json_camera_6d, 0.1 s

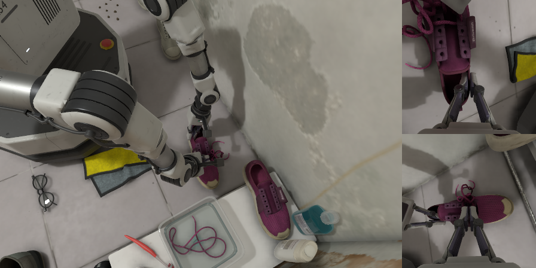R 14 90 881, 37 -5 93, 19 98 -2, 3. L -36 6 961, -26 64 72, -93 2 -35, 3. Camera 947, 5 -40 -91
{"right": {"position": [0.014, 0.090, 0.881], "rotation": [0.909, -0.182, -0.376, 0.186, 0.982, -0.025], "gripper": 0.003}, "left": {"position": [-0.036, 0.006, 0.961], "rotation": [0.241, 0.765, -0.597, -0.935, 0.018, -0.354], "gripper": 0.003}}

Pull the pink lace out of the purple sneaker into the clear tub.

{"right": {"position": [0.007, 0.089, 0.886], "rotation": [0.909, -0.182, -0.376, 0.186, 0.982, -0.025], "gripper": 0.000}, "left": {"position": [-0.037, 0.006, 0.962], "rotation": [0.238, 0.767, -0.596, -0.935, 0.016, -0.353], "gripper": 0.000}}
